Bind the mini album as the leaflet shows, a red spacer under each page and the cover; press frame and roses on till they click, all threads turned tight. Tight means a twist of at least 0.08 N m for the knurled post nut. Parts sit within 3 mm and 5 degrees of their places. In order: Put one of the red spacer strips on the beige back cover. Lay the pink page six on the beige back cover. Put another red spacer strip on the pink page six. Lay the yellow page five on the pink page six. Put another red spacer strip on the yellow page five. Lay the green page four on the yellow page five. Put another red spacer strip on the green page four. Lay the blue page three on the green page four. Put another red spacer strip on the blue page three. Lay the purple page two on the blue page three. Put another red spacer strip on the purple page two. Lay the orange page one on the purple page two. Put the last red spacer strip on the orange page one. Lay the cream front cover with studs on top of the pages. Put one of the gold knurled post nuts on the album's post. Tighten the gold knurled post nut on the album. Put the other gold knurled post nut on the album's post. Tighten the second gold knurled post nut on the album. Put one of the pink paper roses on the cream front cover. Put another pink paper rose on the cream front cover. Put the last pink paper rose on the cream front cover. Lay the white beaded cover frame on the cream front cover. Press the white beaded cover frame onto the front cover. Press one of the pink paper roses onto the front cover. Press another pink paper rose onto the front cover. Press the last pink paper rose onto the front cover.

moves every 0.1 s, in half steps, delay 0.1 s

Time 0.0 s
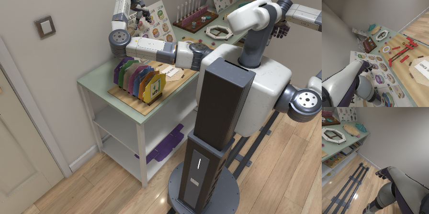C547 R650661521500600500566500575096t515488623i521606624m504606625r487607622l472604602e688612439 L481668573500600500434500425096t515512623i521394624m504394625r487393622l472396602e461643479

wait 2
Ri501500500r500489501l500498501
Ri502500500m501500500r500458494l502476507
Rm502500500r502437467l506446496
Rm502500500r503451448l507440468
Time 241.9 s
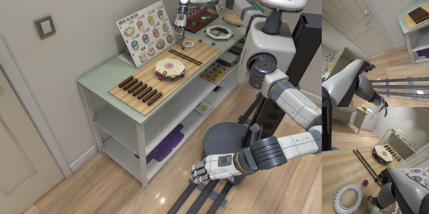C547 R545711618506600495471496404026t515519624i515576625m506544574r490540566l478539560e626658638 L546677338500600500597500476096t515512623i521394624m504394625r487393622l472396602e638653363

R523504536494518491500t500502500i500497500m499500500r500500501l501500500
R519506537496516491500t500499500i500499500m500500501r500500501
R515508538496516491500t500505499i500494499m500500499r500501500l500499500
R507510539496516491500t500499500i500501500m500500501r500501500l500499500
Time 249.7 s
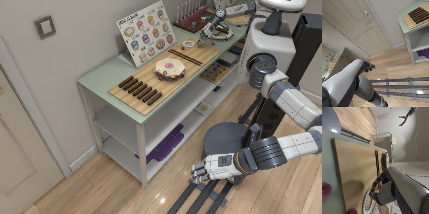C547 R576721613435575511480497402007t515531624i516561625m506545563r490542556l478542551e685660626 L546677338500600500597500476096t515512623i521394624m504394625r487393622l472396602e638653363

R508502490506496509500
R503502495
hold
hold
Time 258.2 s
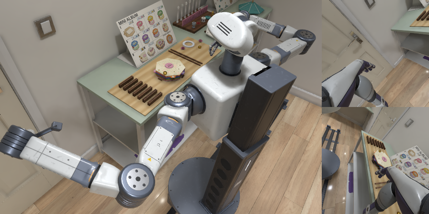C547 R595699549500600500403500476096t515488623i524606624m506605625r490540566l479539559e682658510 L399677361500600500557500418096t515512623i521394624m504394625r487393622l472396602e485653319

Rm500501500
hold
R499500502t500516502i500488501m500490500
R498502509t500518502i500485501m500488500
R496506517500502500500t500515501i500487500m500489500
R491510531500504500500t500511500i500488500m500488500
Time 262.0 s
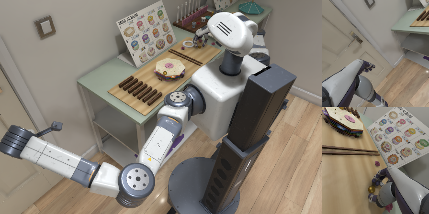C547 R576726611500600500400500500026t515526624i524568625m506567626r490540567l478539560e635671542 L399677361500600500557500418096t515512623i521394624m504394625r487393622l472396602e485653319

R500506500t500505500i500496500m500494500
Rt500504500i500496500m500494500
Rt500504500i500496500m500494499
Rt500499500i500496500m500499499
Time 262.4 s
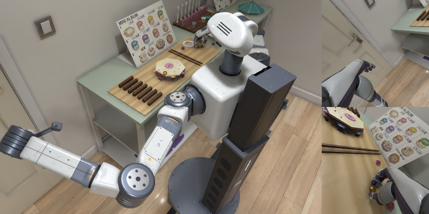C547 R576727611500600500400500500018t515530625i524564625m506561626r490540567l478539560e635671542 L399677361500600500557500418096t515512623i521394624m504394625r487393622l472396602e485653319

Ri500495500
Ri500495500
Ri500495500
Rt500507498i499499499m500498499r500500499l501500499
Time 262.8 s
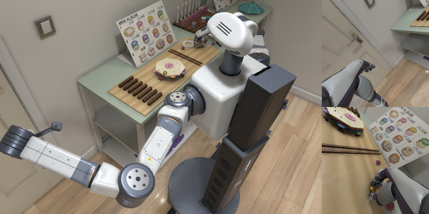C547 R576727611500600500400500500018t515528625i524560626m506561625r490540567l478539560e635671542 L399677361500600500557500418096t515512623i521394624m504394625r487393622l472396602e485653319

Rt501513497i499498499m500496499r500500497l501501498
R500496500t501511498l501500497
R500490500i499496498m500495498r500500497l501500497
R495480495500498500500t501510497i499494498m499494497r500500497
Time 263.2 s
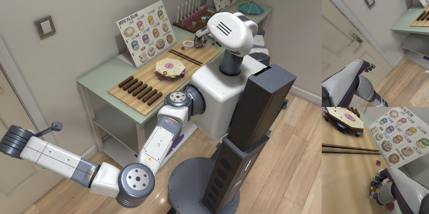C547 R576727611500600500400500500015t515531624i524561626m507561626r490540564l479539557e635671542 L399677361500600500557500418096t515512623i521394624m504394625r487393622l472396602e485653319

R487470487500494500500t501512497m499493497r500500497l501500497
R472464469500486500500r500500497
R456462451500476500500m500494498r500500497l500500498
R439466432500464500500i499494498r500501497l500500498
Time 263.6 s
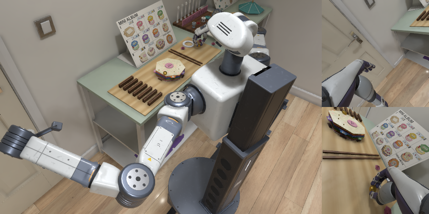C547 R572720606500600500400500491014t515531625i524560625m506561625r490540560l479539554e637669542 L399677361500600500557500418096t515512623i521394624m504394625r487393622l472396602e485653319

R426470421500458500500
R420474412498454500500e479488507
R417474408498452500500r499501498l500501499
R417476408498452500500t501512496
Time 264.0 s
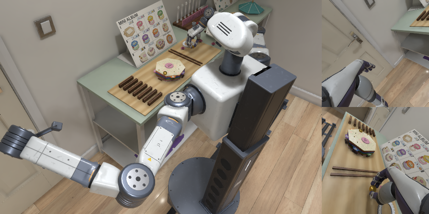C547 R559715592500600500406500466014t515531625i524560625m506561625r491541558l479539552e635668543 L399677361500600500557500418096t515512623i521394624m504394625r487393622l472396602e485653319

R417476408500452500500t502514496i499493498m500493497r500501499l500501499
R417478410500454500500t501511496i499494498m500494497r500502499l500501499
R417480410500454500500e441496510
R417486408498452500500t501511497l500501500e429492511
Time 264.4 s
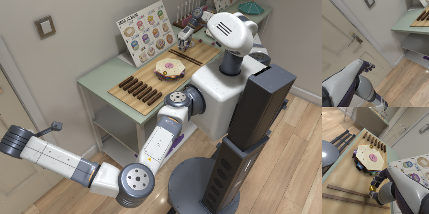C547 R543711574500600501421500438014t515531624i524560625m506560625r490542556l478541551e627667545 L399677361500600500557500418096t515512623i521394624m504394625r487393622l472396602e485653319

R417490408498452500500i499495498l500501500
R417496408500454500500
R415500409500454500500
R415504409500454500500
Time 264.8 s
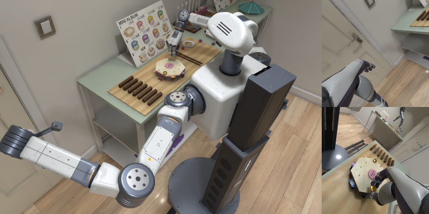C547 R527709556500600500445500416014t515530624i524559625m506560625r490543556l478542551e612666546 L399677361500600500557500418096t515512623i521394624m504394625r487393622l472396602e485653319

R415504409498454500500e399498489
R423504415498456500500
R431502424500460500500
R447502440500470500500t501513497
